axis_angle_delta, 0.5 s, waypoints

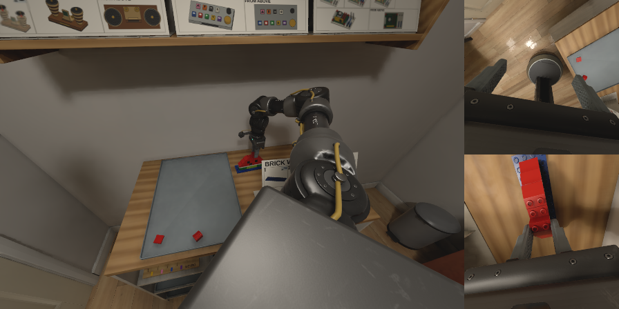R 383 -690 108, 1 -1 -100, 77 -64 1, 30. L 585 188 483, 0 0 -100, 0 -100 0, 110. Base. Head -54 41. Camera 98 -66 690, 44 -61 -66, -81 -58 0

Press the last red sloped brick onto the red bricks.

right position: 0.0 0.0 0.2; rotation: 0.79 0.57 0.22 0.4; gripper: 4.6
left position: 0.1 -0.2 0.0; rotation: 0.93 0.37 -0.07 0.1
base: 0.0 0.0 0.0
head: 0.1 0.0
